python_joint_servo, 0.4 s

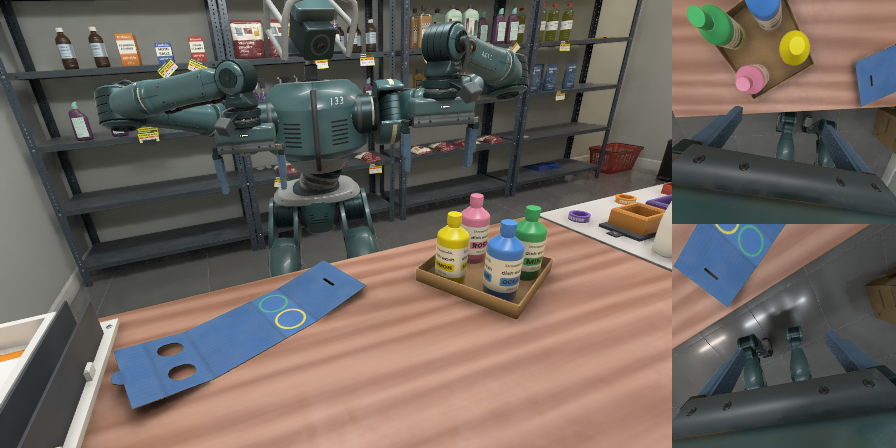R joints 108 40 -88 112 -72 98 -107, 393 -137 178, 0 0 -100, 0 -100 0, 110. L joints 113 49 -92 100 108 -102 52, 444 231 210, 0 0 -100, 0 -100 0, 110. Torso joints 267. Base. Camera 1108 0 393, -91 3 -41, 7 100 -6
right.servo_j([1.884, 0.706, -1.531, 1.947, -1.256, 1.704, -1.875])
right.gripper.move(0.110)
left.servo_j([1.974, 0.855, -1.605, 1.739, 1.881, -1.788, 0.914])
left.gripper.move(0.110)
torso.move(0.267)
base.move(0.000, 0.000, 0.000)

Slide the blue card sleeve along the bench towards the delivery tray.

left.servo_j([1.973, 0.854, -1.606, 1.738, 1.881, -1.789, 0.913])
base.move(0.057, -0.061, 0.177)
